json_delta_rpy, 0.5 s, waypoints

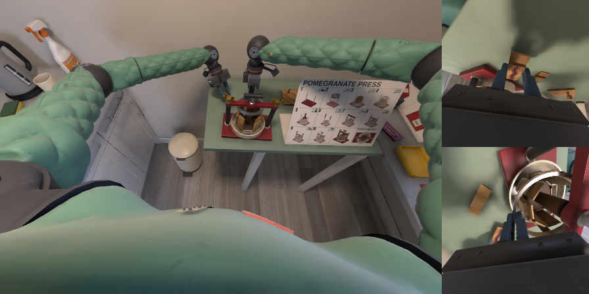R 738 -13 132, -21 -2 -98, -97 -9 21, 6. L 813 115 48, -30 -46 -84, 80 -60 4, 31. Base. Camera 133 14 715, 47 9 -88, 19 -98 0

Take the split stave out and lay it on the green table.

{"right": {"position": {"x": -0.8, "y": 0.5, "z": 1.4}, "rotation": {"roll": 0.0, "pitch": 0.2, "yaw": 0.0}, "grip": 0.00}, "left": {"position": {"x": 3.1, "y": -14.0, "z": -1.2}, "rotation": {"roll": -0.1, "pitch": 2.7, "yaw": 0.7}, "grip": 0.00}}
